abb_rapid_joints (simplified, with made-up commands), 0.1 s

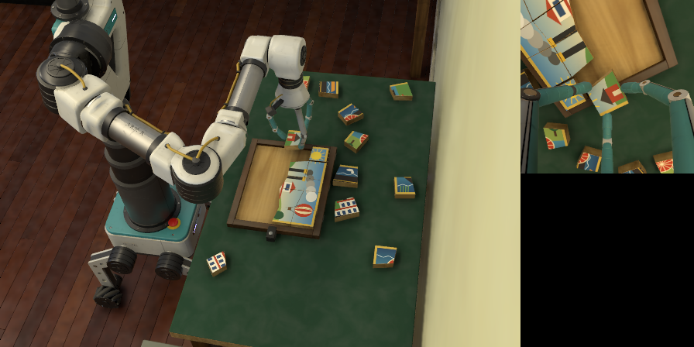R joints 83 30 -82 115 82 -96 -37, 526 -27 63, 0 0 -100, -51 86 0, 51, tips 0 -33 199, 26 15 199, -28 16 200. Torso joints 298. Base. Camera 777 -1129 1354, -20 59 -78, 98 19 -10
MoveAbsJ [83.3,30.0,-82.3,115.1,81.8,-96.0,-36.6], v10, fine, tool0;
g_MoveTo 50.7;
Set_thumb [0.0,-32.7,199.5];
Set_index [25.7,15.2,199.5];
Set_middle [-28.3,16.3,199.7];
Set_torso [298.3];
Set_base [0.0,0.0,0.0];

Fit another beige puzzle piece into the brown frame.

MoveAbsJ [82.6,32.0,-82.5,113.9,80.6,-95.4,-37.9], v200, fine, tool0;
g_MoveTo 36.0;
Set_thumb [0.0,-26.2,198.4];
Set_index [20.5,12.4,198.5];
Set_middle [-20.7,10.1,197.8];
Set_base [0.0,0.1,0.0];
